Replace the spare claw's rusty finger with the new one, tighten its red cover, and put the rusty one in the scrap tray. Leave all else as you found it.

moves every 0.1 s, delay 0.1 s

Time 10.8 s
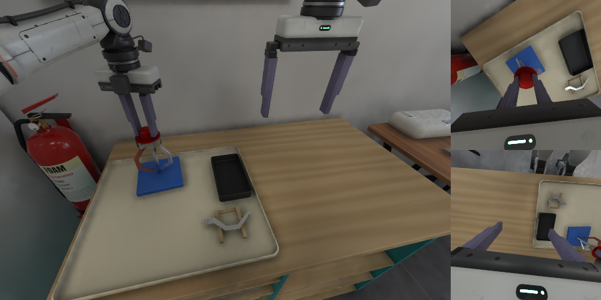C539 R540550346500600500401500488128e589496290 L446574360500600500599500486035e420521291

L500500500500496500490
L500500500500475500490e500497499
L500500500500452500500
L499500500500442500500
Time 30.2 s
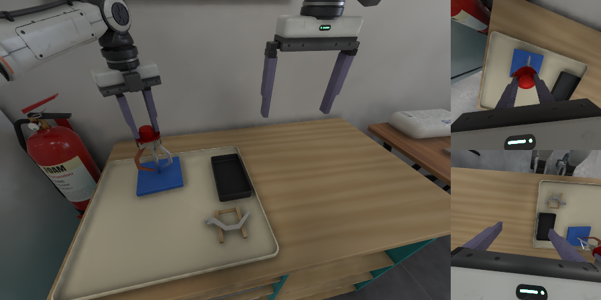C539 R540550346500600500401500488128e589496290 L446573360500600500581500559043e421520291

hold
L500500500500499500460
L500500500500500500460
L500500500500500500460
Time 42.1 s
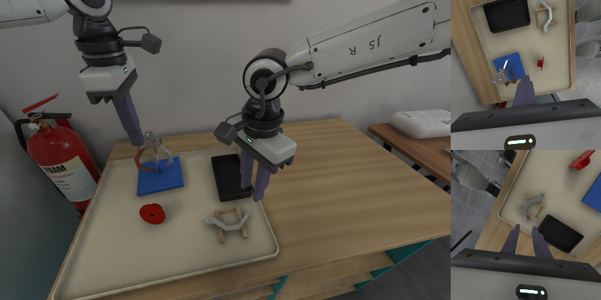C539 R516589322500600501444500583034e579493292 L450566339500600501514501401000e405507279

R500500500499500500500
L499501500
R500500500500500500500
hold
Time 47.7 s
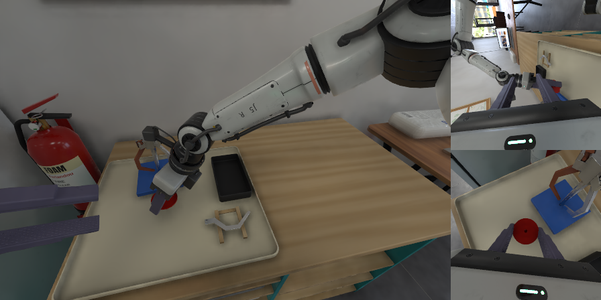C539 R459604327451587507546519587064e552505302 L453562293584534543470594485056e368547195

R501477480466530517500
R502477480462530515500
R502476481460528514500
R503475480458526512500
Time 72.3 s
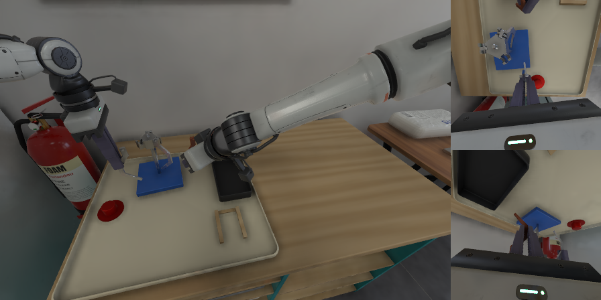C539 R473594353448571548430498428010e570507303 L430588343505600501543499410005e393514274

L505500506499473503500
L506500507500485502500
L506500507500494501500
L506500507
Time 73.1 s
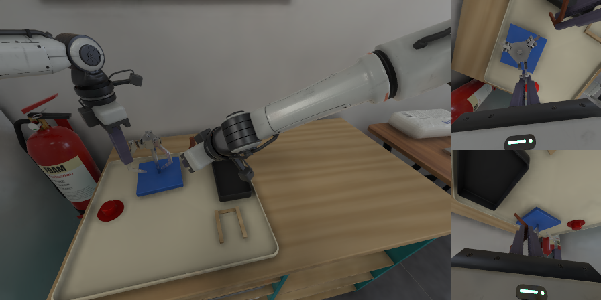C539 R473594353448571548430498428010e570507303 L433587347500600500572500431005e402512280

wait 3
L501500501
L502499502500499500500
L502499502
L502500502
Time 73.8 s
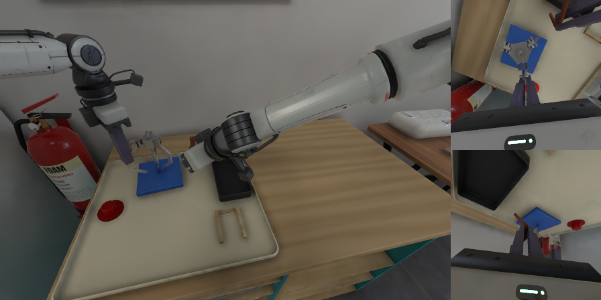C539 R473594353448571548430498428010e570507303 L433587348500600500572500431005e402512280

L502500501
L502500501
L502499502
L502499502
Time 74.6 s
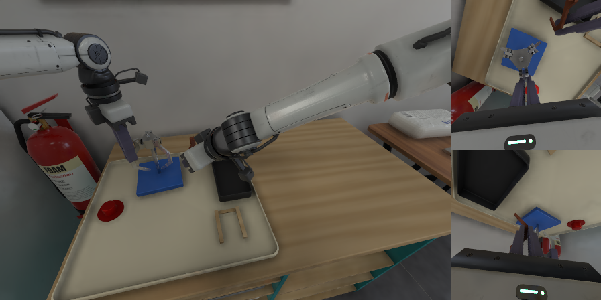C539 R473594353448571548430498428010e570507303 L435587350500600500573500431005e405513282

L503501503
L502503502
L501504500
L500504500
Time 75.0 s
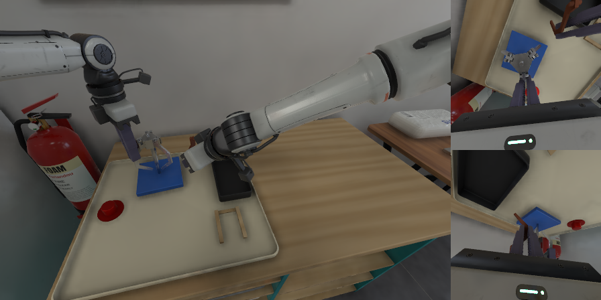C539 R473594353448571548430498428010e570507303 L437588351500600499573500431005e406514283

L500504500
L500504500
L500503500
hold
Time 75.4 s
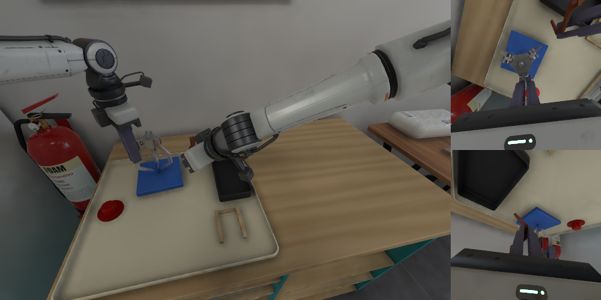C539 R473594353448571548430498428010e570507303 L437590351500600500573500431005e406514283

hold
hold
L499501500499500500540
L499501500499500500540
L500501500500500500540
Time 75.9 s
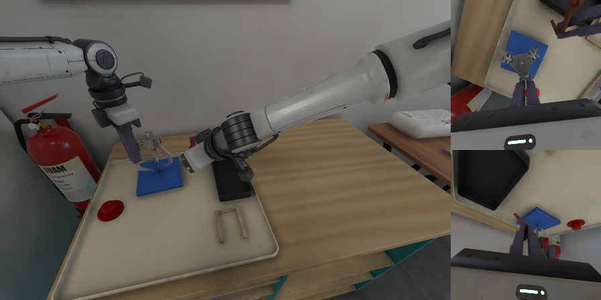C539 R473594353448571548430498428010e570507303 L437590351500600499573499431005e406515283

L500501500500500500540
L500500500500500501540
L500500500500500501522
hold
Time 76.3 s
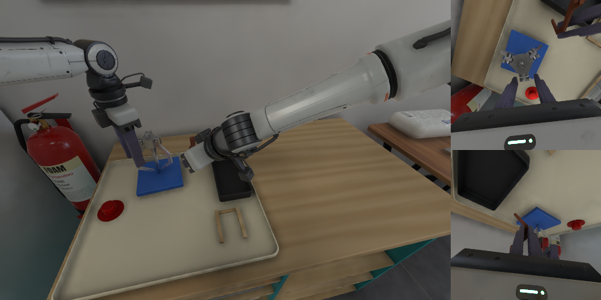C539 R473594353448571548430498428010e570507303 L437590351500600499573500431045e406515283

L500500500
hold
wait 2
L498498498
L495496494
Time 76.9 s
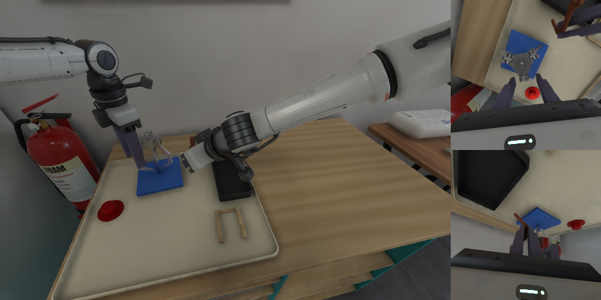C539 R473594353448571548430498428010e570507303 L437590351499600499573500431056e406515283

L489496488500503499500
L485499482500506499500
L481509475500512500500e474497480
L478520469500519500500
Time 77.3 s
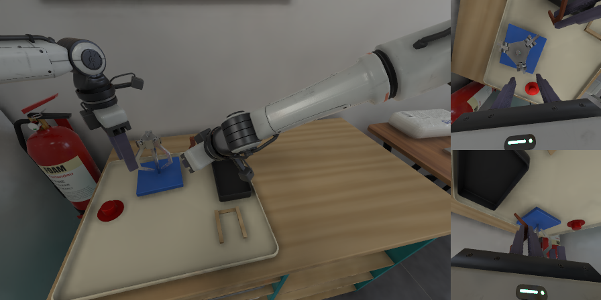C539 R473594353448571548430498428010e570507303 L432589346500600500569500428056e400513279

L477526467500523500500
L478528468500523500500
L483523475499518500500
L489515483499512500500
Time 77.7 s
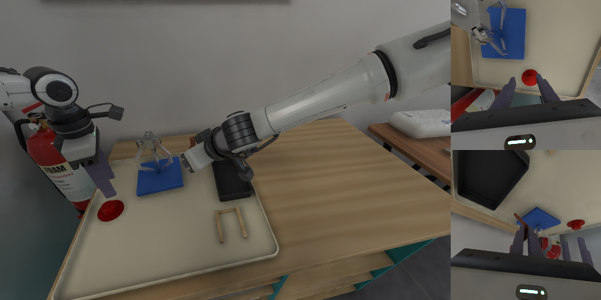C539 R473594353448571548430498428010e570507303 L423600332500600501543501410056e386517268

L495508492500506500500
hold
L499500500
L500500500499500500500
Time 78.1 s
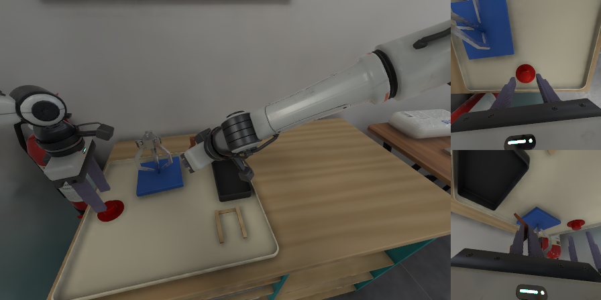C539 R473594353448571548430498428010e570507303 L420604327500600501532501405056e382519264

L500500500
hold
hold
L500502500
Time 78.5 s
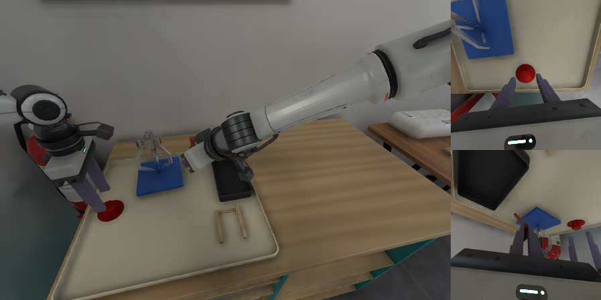C539 R473594353448571548430498428010e570507303 L419604327500600500532500405056e382519265

L500506500
L500511500
L500515500
L500517500e501504503
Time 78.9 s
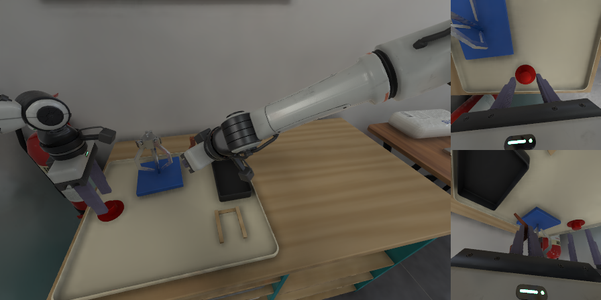C539 R473594353448571548430498428010e570507303 L420608327500600500532500405056e382520265

L500518501e501504503
L500514501e501505503
L499510500e500503501
hold
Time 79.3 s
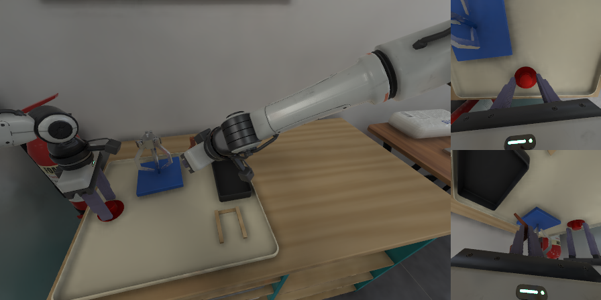C539 R473594353448571548430498428010e570507303 L420614328500600500532500405056e383522267

L500501500
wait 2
L500500500500500500460
L500500500500500500460
L500500500500500500460
hold
L500500500500500500460
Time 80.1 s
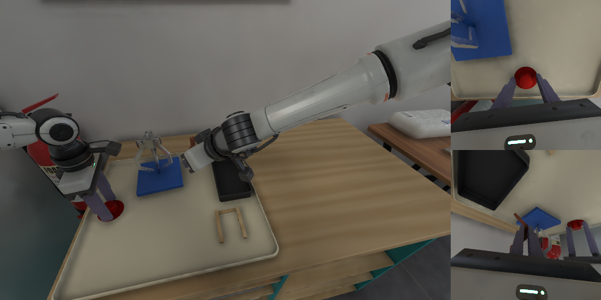C539 R473594353448571548430498428010e570508303 L419615328500600500532500405052e383523267

L500500500500500500490
L500499500500500500490
L500495500500500500490
L501489500
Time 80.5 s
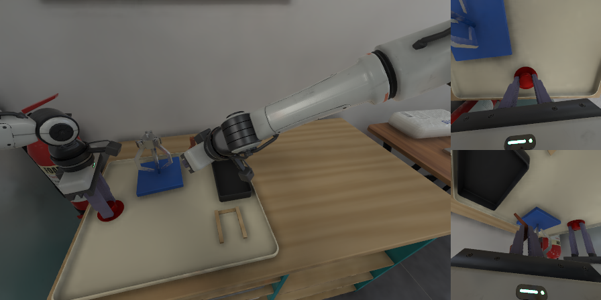C539 R473594353448571548430498428010e570507303 L419615328500600500532500405035e383523267

L502480502500499500500
L504471505500497500500
L508461509500495500500
L510454513500493500500e512480505
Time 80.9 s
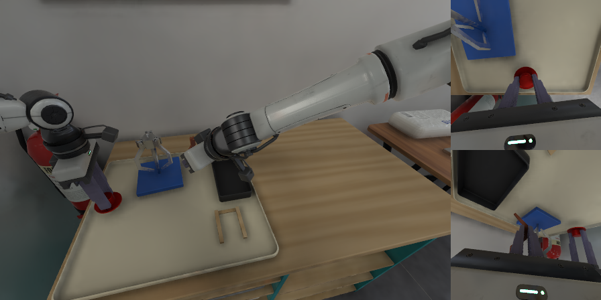C539 R473594353448571548430498428010e570508303 L421605329500600500535500406035e383520266

L512451516500491500500e517478508
L514449517500490500500e519479509
L514449517500490500500e521480510
L514449518500490500500e524481511
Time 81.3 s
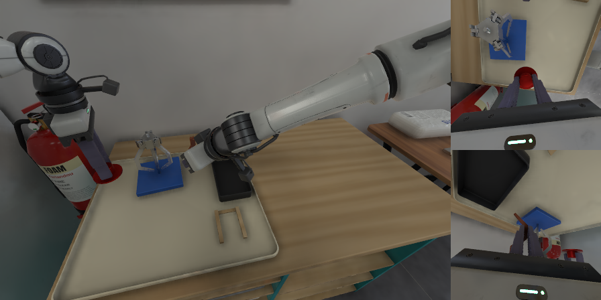C539 R473594353448571548430498428010e570508303 L426582336501600500548499412035e390511269

L515451518500490500500e527483512
L517460521500488501500e532486515
L521475527500485501500e538494521
L525491531501483500500e541502526
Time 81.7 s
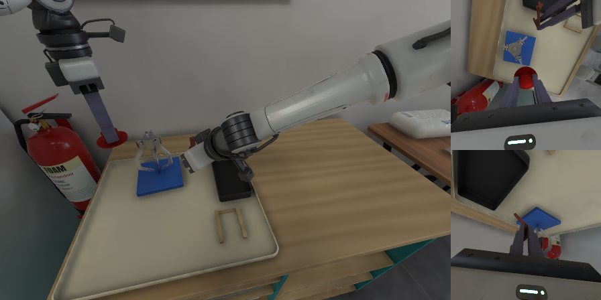C539 R473594353448571548430498428010e570508303 L433563345500600499563499422035e402504275

L527505534501482500500e544510526
L524513531501483500500
L516515521501488500500
L507514512501494500500
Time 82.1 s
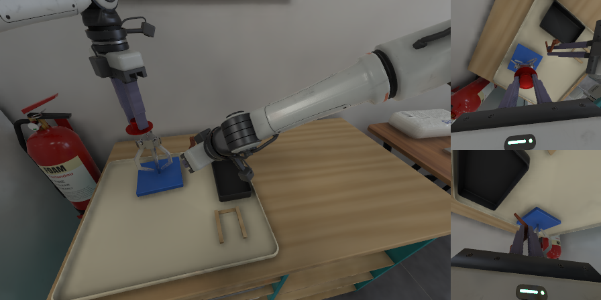C539 R473594353448571548430498428010e569507303 L445566358501600499580499441035e422507286

L502510505
L501506501
L500502500
L499500500500499500500
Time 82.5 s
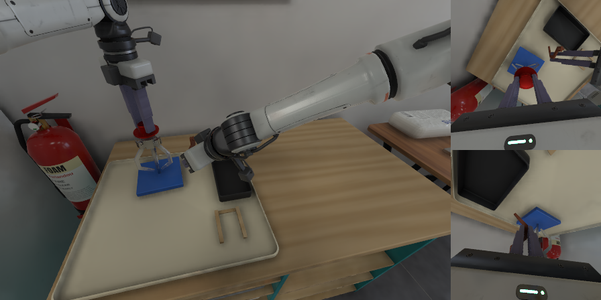C539 R473594353448571548430498428010e570507303 L446569360501600500582500443035e425510289

hold
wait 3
L499501500
L499503500
L500505500
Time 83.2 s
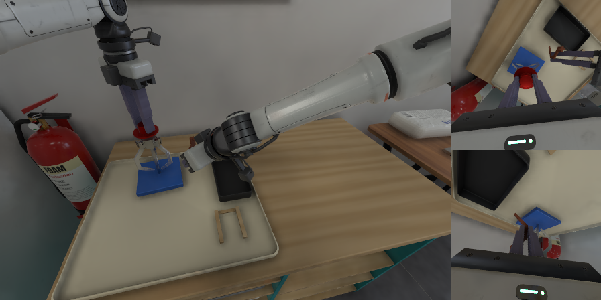C539 R473594353448571548430498428010e570507303 L446570361501600500583500444035e424511289

L500505500
L500504500
L500504500
L500504500
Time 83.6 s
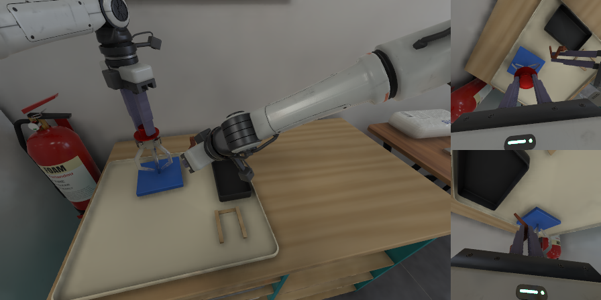C539 R473594353448571548430498428010e570507303 L446572360501600500583499444035e424511289

hold
hold
L499501500500525501500
L499501500500550501500e499502500
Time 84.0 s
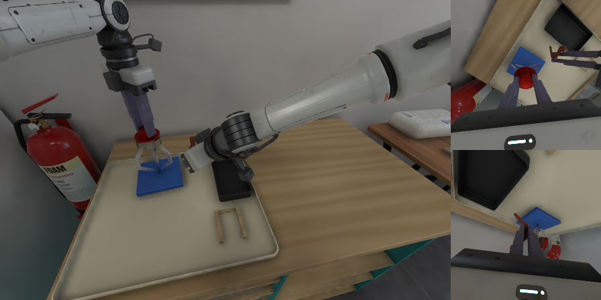C539 R473594353448571548430498428010e570507303 L446573361501600500583499444035e423512289

L499501500500558500500
L499501500500559500500
L499501500500558500500e499502500
L499501500500558500500
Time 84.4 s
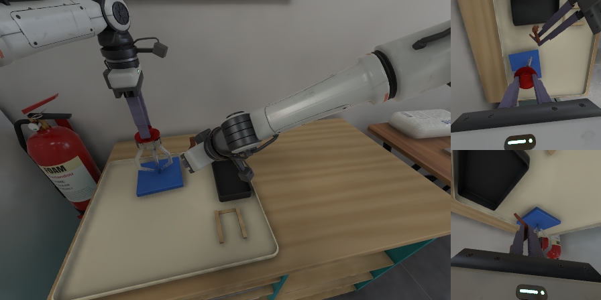C539 R473594353448571548430498428010e570508303 L446573361500600500515500401035e423514290

L499501500500559501500
L499501500501559500500
L499501500500558500500e499501499
L499501500500558500500
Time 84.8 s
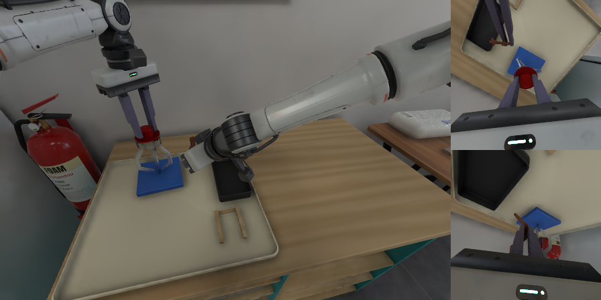C539 R473594353448571548430498428010e570508303 L446573361500600500432500427035e422515290

L499501500500558500500
L499501500500559501500
L499501500500559501500e500501500
L499501500500558500500
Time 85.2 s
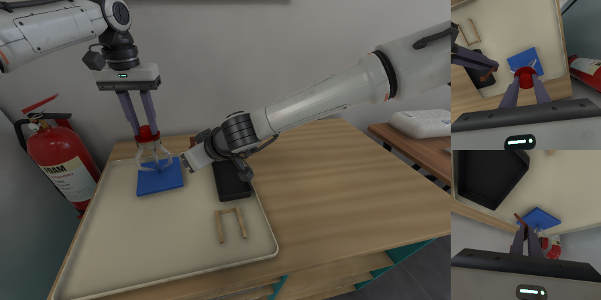C539 R473594353448571548430498428010e570507303 L446573361500600500402500519035e422516290

L499501500500558500500
R500500500 L499501500500558500500e499501499
L499501500500558500500
L499501500500559501500
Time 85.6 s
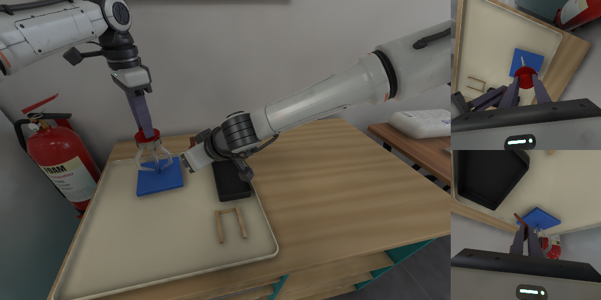C539 R473594353448571548430498428010e570507303 L446573361500600500444500583035e422517290

L499501500500559501500
L499501500500558500500e498500498
L499501500500558500500
L499501500500559500500
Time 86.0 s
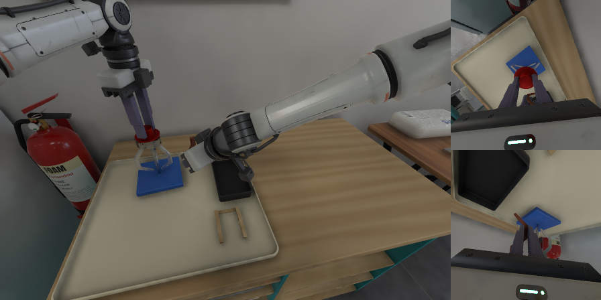C539 R473594353448571548430498428010e570507303 L446573361500600500530500596035e421518291

L499501500501559500500
L499501500501558500500e497499500
L499500500500558500500
L499500500500554500500
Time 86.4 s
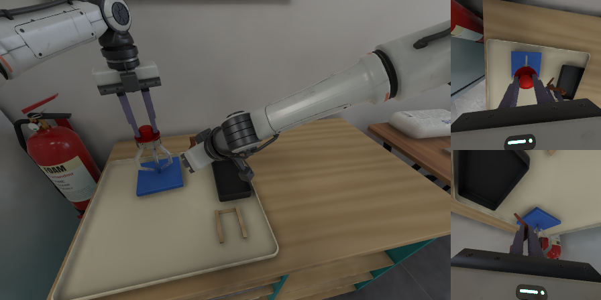C539 R473594353448571548430498428010e570507303 L446573360500600500593500536035e420519291

L499500500500534500500
hold
hold
L499500500500500500500
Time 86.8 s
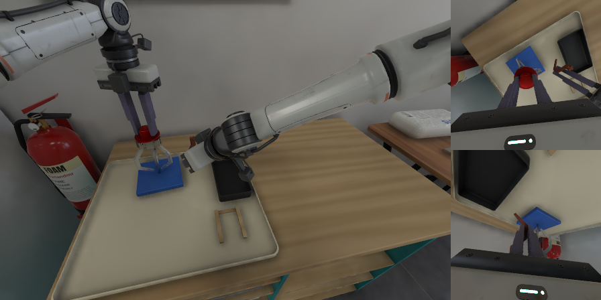C539 R473594353448571548430498428010e570507303 L446573360500600500599500485035e420520291

hold
L499501500500499500510
L499501500500499500508
hold
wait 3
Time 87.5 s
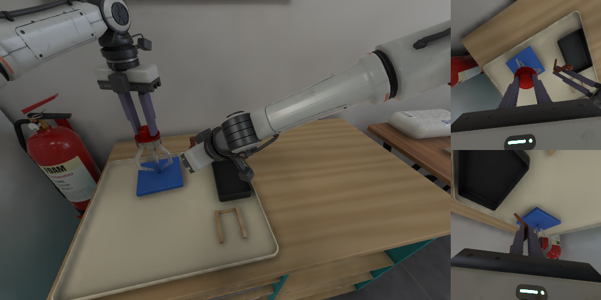C539 R473594353448571548430498428010e570507303 L446573361500600500599500484035e420520291

hold
hold
L501499500500496500500
L501499500500475500500
